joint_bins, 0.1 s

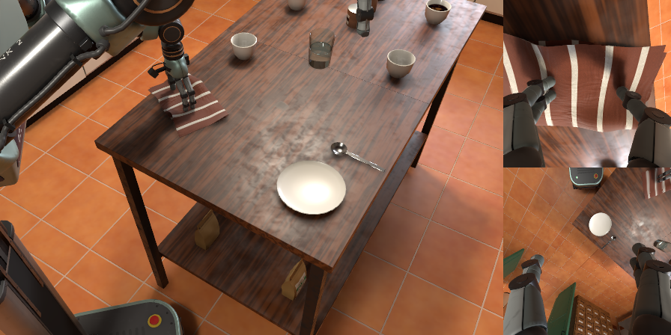R joints 110 -20 6 8 -115 -68, 622 -14 592, 0 0 -100, 0 100 0, 126, tips 0 -75 146, 12 74 147, -12 74 147. L joints -8 43 81 44 -76 -77, 367 508 17, 0 -1 -100, -34 94 -1, 91, tips 0 53 146, 12 -54 147, -12 -56 147. Torso joints 941. Camera 357 -608 951, 13 64 -76, 98 -21 -1

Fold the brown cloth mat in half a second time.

128 128 128 128 128 128 255 128 128 128 128 128 128 128 128 128 127 129 128 130 129 134 173 128 128 128 128 128 128 128 128 128 128
